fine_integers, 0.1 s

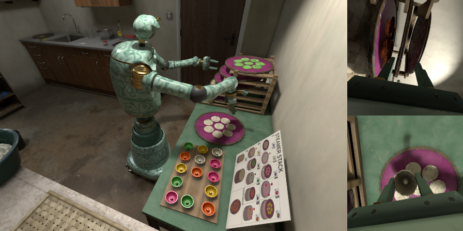R 646 -196 142, 26 -6 -96, -25 -97 0, 49. L 654 301 264, 79 -61 1, -1 0 100, 50. Base. Camera 193 -1078 837, 4 78 -62, 100 -8 -4
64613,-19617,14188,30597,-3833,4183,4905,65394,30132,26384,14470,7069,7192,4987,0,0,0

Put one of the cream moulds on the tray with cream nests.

66580,-16340,10159,30822,-2458,5536,3959,65370,30136,26394,14467,7057,7192,4987,0,1,-1
